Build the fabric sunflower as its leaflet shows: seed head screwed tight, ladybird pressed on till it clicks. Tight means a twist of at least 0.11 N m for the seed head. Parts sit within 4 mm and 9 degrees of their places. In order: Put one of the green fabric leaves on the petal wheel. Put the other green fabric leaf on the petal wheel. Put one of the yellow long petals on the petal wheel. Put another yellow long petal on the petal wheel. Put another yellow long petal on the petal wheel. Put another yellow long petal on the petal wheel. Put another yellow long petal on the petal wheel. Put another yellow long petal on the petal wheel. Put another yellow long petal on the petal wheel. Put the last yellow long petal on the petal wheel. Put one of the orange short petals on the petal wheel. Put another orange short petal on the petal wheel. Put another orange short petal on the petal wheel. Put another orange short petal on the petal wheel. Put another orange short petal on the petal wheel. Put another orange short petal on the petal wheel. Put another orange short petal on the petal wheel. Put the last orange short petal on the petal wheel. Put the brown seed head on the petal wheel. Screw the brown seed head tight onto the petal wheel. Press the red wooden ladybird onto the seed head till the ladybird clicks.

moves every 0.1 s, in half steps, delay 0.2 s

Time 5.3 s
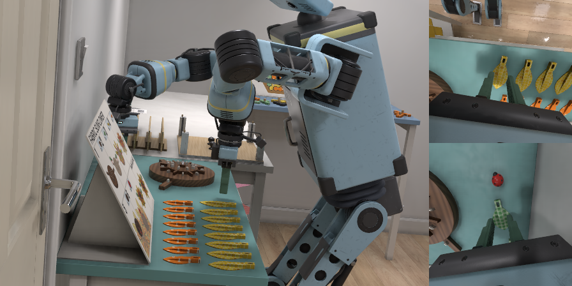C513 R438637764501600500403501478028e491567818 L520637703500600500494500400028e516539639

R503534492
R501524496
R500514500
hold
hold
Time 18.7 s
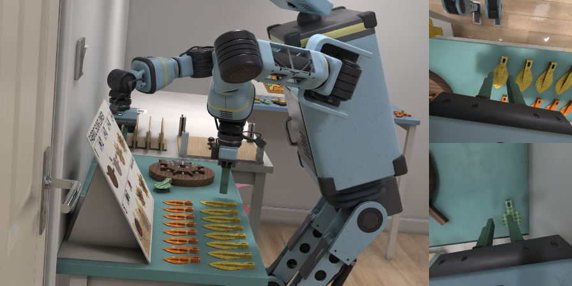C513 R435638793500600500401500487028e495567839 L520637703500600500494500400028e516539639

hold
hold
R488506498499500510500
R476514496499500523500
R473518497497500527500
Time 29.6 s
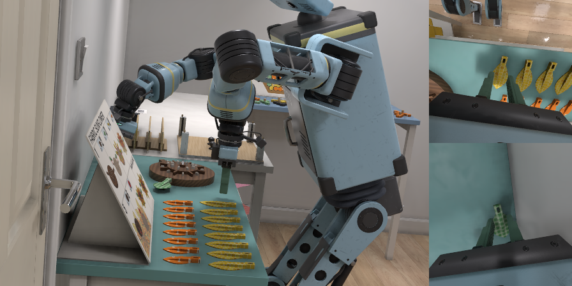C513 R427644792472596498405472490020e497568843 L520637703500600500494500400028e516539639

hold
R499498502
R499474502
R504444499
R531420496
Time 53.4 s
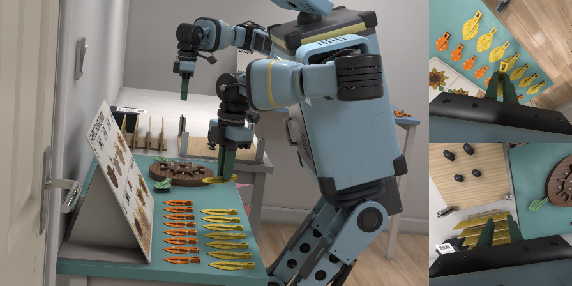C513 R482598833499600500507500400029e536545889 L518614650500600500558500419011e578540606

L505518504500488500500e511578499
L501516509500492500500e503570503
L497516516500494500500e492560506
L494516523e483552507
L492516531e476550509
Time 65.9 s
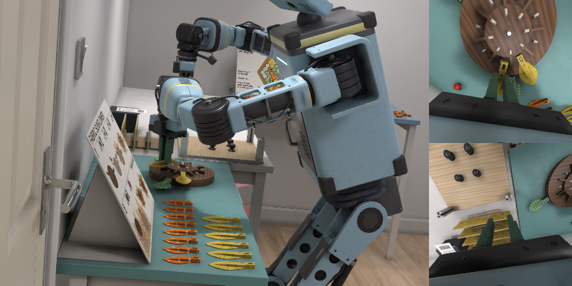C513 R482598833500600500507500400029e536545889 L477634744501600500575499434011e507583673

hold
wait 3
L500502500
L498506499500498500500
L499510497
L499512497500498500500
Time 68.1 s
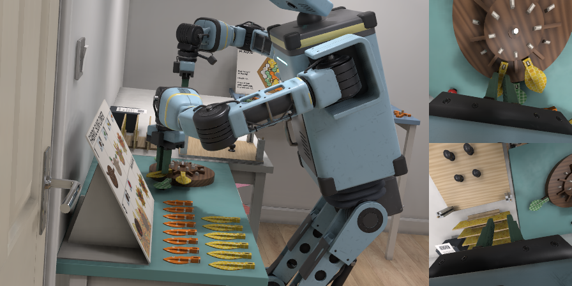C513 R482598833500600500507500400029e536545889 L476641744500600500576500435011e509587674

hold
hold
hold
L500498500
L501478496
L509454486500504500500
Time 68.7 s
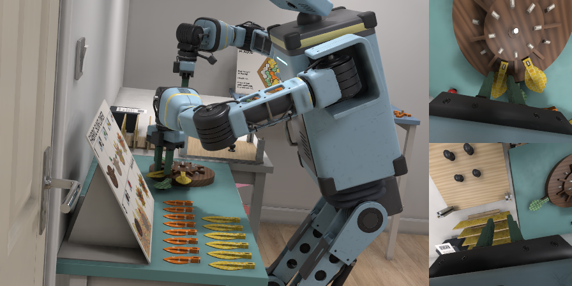C513 R482598833500600500507500400029e536545889 L476641744500600500576500435028e509587674

L531450451500514500500
L556460415500524500500
L567478394500530500500e538488386
L573494389498536499500e551486384
L573500389498540499500e563484386
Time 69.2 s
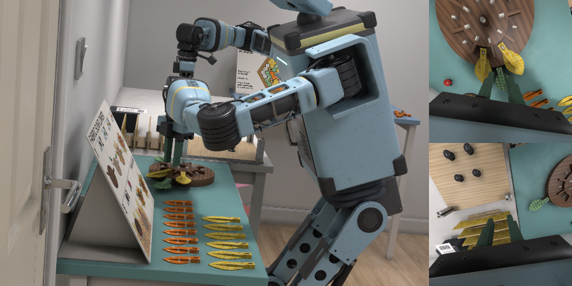C513 R482598833500600500507500400029e536545889 L486630728499600500565501424028e513583655

L573500389498542499500e573480387
L575504388499542497500e585476391
L575504388499542497500e597468397
L573502387498540499500e610458404
L573504389498536499500e619450413
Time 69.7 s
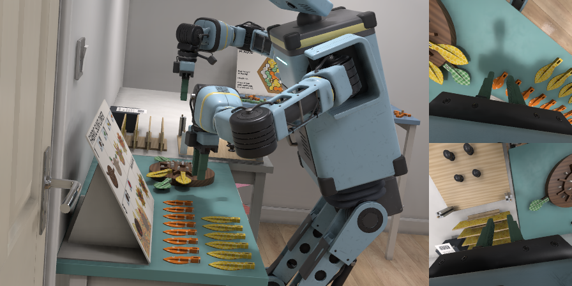C513 R482598833500600500507500400029e536545889 L506630698499600500531500405028e535577625

L567518400499528497500
L558532414501520498500
L535540444500510500500
L514542477
L502528494
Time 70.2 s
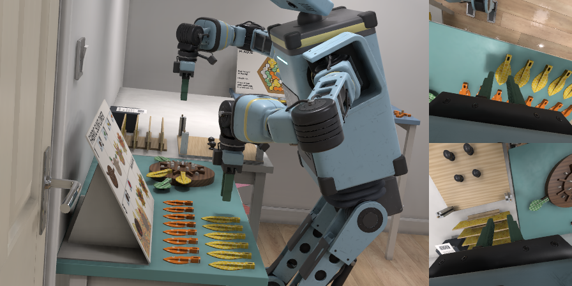C513 R483598833499600500507500400029e536545889 L523636673500600500508501400028e564566609

hold
hold
hold
hold
hold
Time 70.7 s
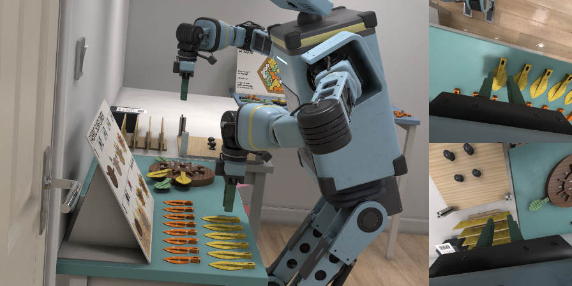C513 R482598833500600500507500400029e536545889 L523639672500600500508500400028e564567609

L499516502500502500500
L499532502
L500534500
L498524499
L500512500
hold
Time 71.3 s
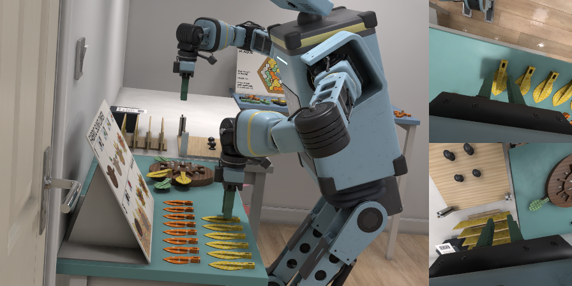C513 R482598833500600500507500400029e536545889 L523645673500600500507500400028e563570610

hold
L500500500500500500478
hold
hold
hold
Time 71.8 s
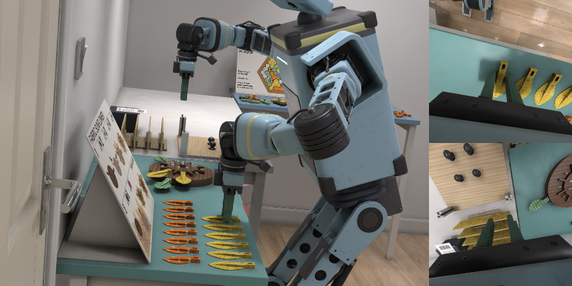C513 R482598833500600500507500400029e536545889 L523646673500600500507500400012e563570610

L500496500
L500474500
L496448505
L485426527
L470420551
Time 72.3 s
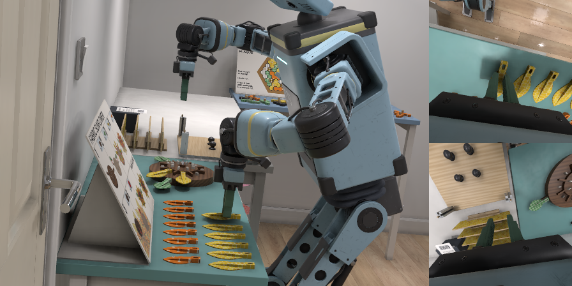C513 R482598833500600500507500400029e536545889 L522640673499600500507500400011e563568609

L451444577e400520541
L439474596
L434492604
L435496607
L436500605
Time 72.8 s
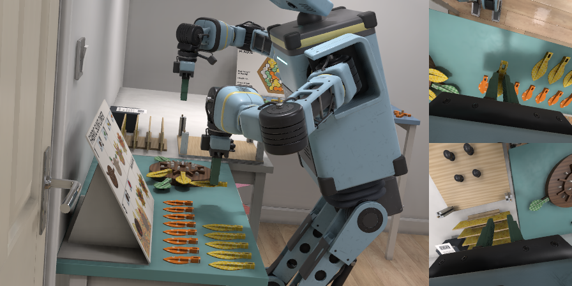C513 R482598833500600500507500400029e536545889 L509628694500600500507500400011e538574623

L434500604e413516596
L436500605e423508599
L436498605e435504601
L434500602502500501500e444502604
L434500602e452498606
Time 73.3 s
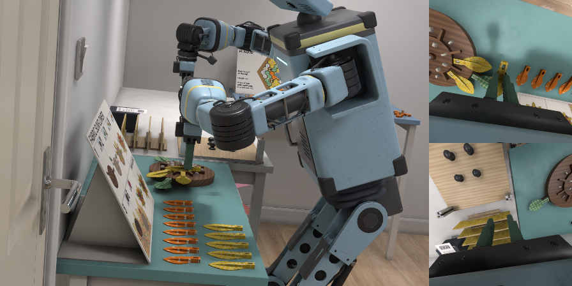C513 R482598833499600500507500400029e536545889 L491628723500600499507499400011e514579650

L436500605e460494609
L434502604e467490611
L439514596e479492607
L448526582
L466534552
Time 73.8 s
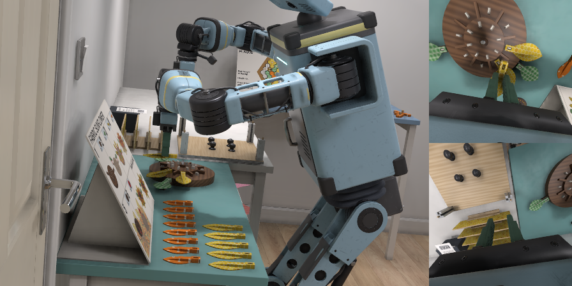C513 R482598833500600500507500400029e536545889 L473629751501600499507499400011e504577681

L482538522
L492524504
L498508499
hold
hold
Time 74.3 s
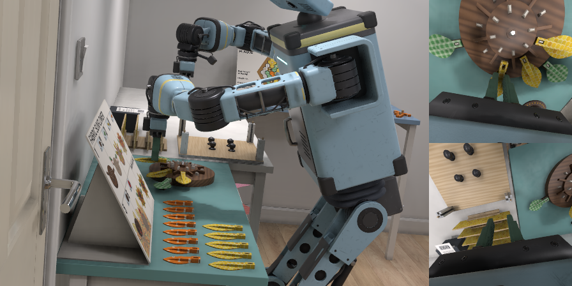C513 R482598833500600500507500400029e536545889 L469636759499600500507500400011e504579690

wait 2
L500502500
L500508500
L498512499
L498512499500498500500
L500510500
L500510500
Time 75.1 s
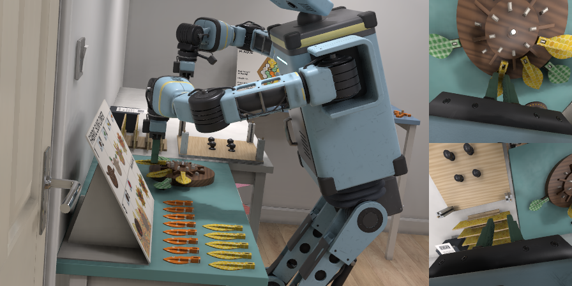C513 R482598833500600500507500400029e536545889 L468638759499600500508500400011e505580690

L500510500
L500512500
L500512500
L500508500
L500506500
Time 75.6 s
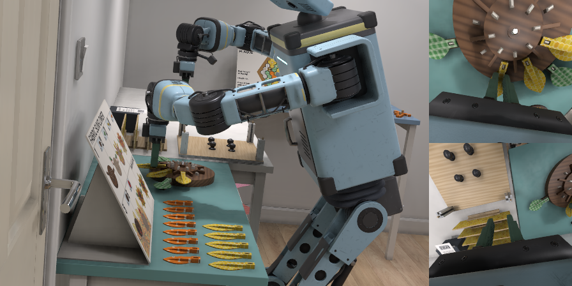C513 R482598833500600500507500400029e536545889 L468640759499600500508500400011e505581690

hold
hold
L500500500
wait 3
L500500500500500500517
hold
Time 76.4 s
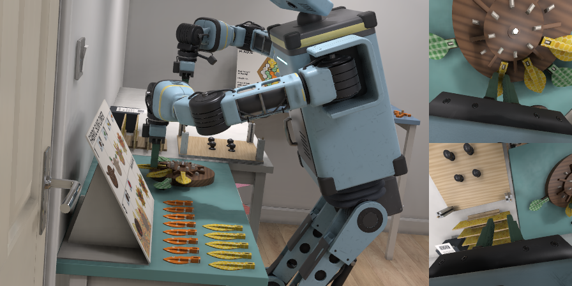C513 R482598833500600500507500400029e536545889 L468640759499600500508500400011e505581690

hold
hold
L500492500
L501472496
L511456478
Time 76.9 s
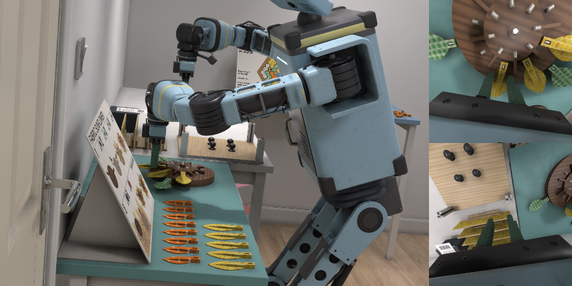C513 R482598833500600500507500400029e536545889 L469640759499600500508500400028e505581690

L532454443
L546462412
L553480398e518500388
L556496394501502498500
L558500395
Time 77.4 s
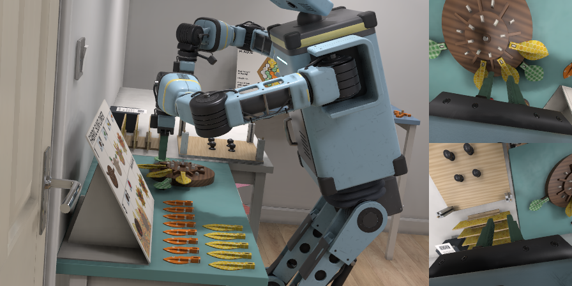C513 R482598833500600500507500400029e536545889 L477630742499600500508500400028e507580670

L560502396498502499500
L558502395
L558502395e563488399
L559502393e571480401
L558502395499502497500
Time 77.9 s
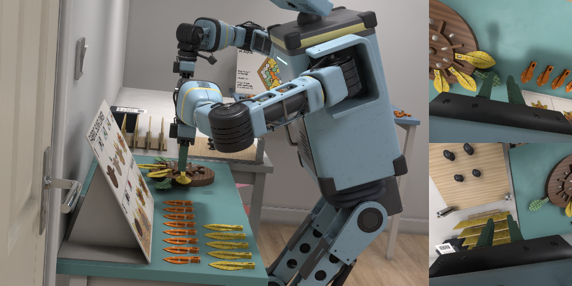C513 R482598833500600500507500400029e536545889 L493630713499600500507500400028e521579641

L558502395
L558500395
L558500395500502500500
L556502396
L556502396
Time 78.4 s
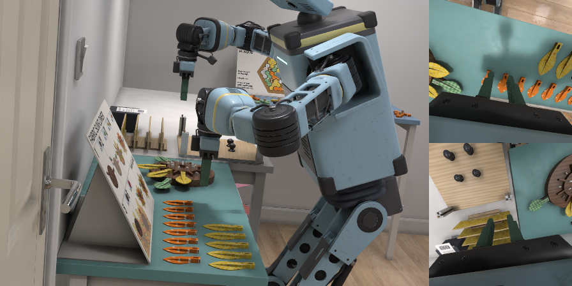C513 R482598833500600500507500400029e536545889 L509630684499600500505500400028e547572616

L554508402
L548524413
L537538432
L519542462498500499500
L506536487
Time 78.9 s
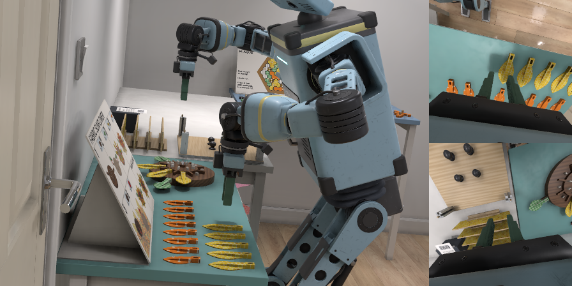C513 R483598833499600500507500400029e536545889 L523635660500600501505501400028e575558606

hold
L499504502500500500500
hold
L500500500
hold
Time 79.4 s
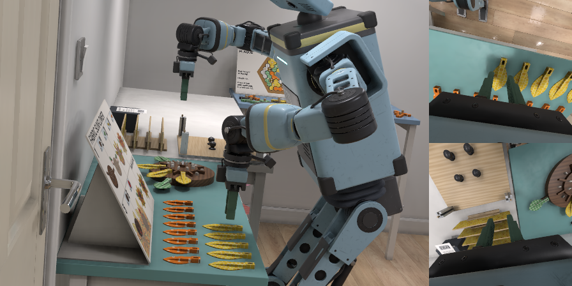C513 R482598833500600500507500400029e536545889 L524639658500600500504500400028e575559606

hold
L498516499500502500500
L498532499
L500534500
L498526499
L500514500
hold
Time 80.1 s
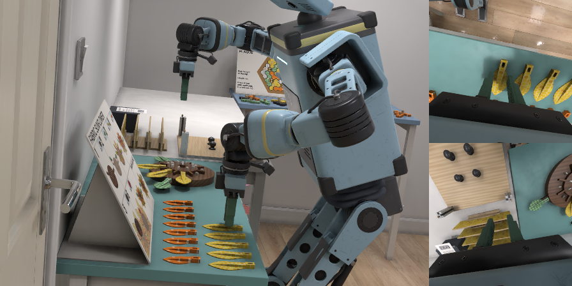C513 R482598833500600500507500400029e536545889 L524645658500600500503500400028e574561606

hold
L500500500500500500478
hold
hold
hold
L500496500
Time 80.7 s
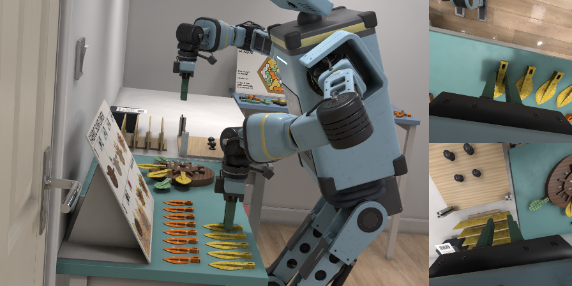C513 R482598833500600500507500400029e536545889 L524646658500600500503500400012e574562607

L500474500
L498448506500502500500
L491426528500508500500
L478420554500514500500e455504508
L465444581501516498500e413528520
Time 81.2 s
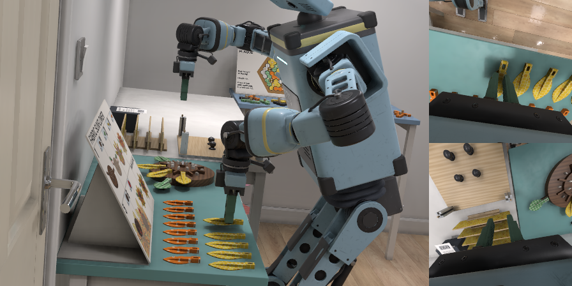C513 R482598833500600500507500400029e536545889 L523639659500600500502500400011e574560606

L456474601501518498500
L453492611500520500500
L452496613500520500500
L452500613500522500500
L452500613500524500500
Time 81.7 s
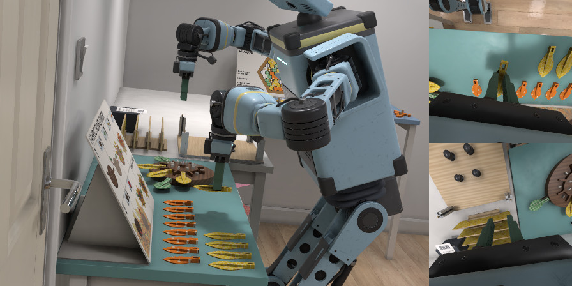C513 R482598833500600500507500400029e536545889 L512628684500600500485500401011e544572617

L452500613499524502500e401522594
L453500611501524503500
L453500611502524501500
L454500611500522500500
L452498613500522500500
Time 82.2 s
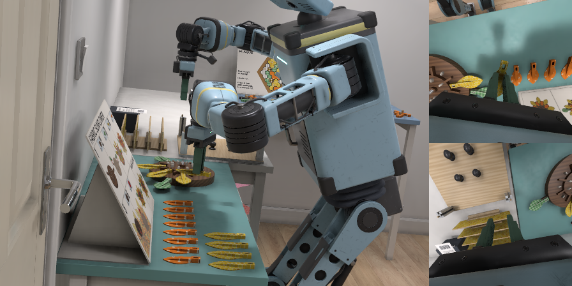C513 R482598833499600500507500400029e536545889 L500628712500600500466500406011e522578638

L452500613502522501500
L453500611502522501500e458490606
L453500611502520501500e466484609
L453500611502518501500
L453502611501518503500
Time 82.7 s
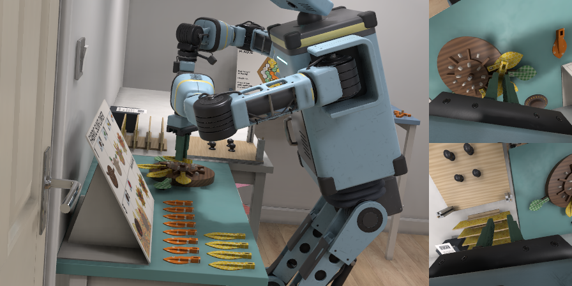C513 R482598833500600500507500400029e536545889 L487628743500600500446500416011e507578668

L456514601501514503500
L463526587502510501500
L475534555
L485536525
L492526506
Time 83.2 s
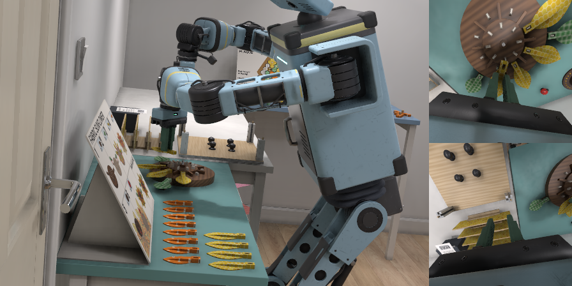C513 R482598833500600500507500400029e536545889 L475632773501600500434500425011e504576702

L498508499
hold
hold
hold
L500504500
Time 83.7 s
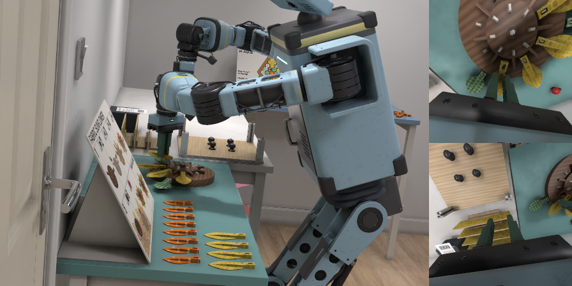C513 R482598833500600500507500400029e536545889 L474636774500600500434500425011e505577703

L500508500
L498510499500498500500
L498512499
L498512499
L500512500
L500510500
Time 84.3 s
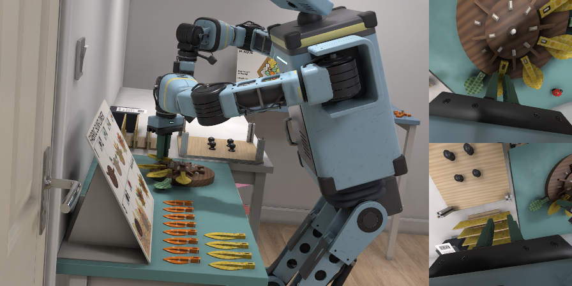C513 R482598833500600500507500400029e536545889 L473638774500600500435500424011e506578704

L500512500
L500512500
L500510500
hold
hold
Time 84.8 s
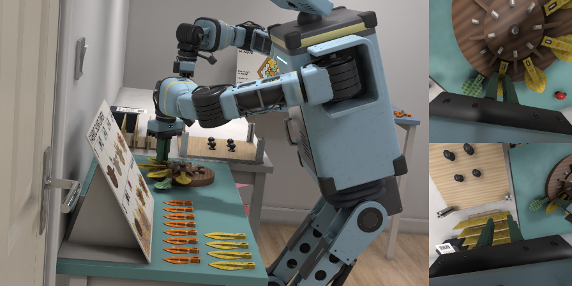C513 R482598833499600500507500400029e536545889 L473641774500600500435500424011e506580704

L500500500
hold
hold
hold
L500500500500500500517
hold
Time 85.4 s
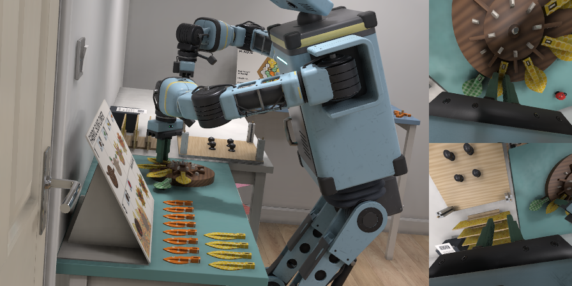C513 R482598833500600500507500400029e536545889 L473641775500600500435500424011e506580704

hold
hold
hold
L501482496
L504458489500498500500
